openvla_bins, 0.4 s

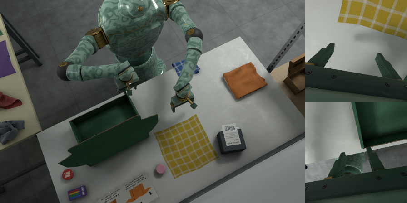R -122 -65 1374, 5 39 92, -89 43 -13, 49. L 165 26 1417, 10 45 89, -89 43 -12, 100. Base. Camera 2210, -5 -37 -93

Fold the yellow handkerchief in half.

128 128 128 128 128 128 113 128 128 128 128 128 128 231 151 106 128
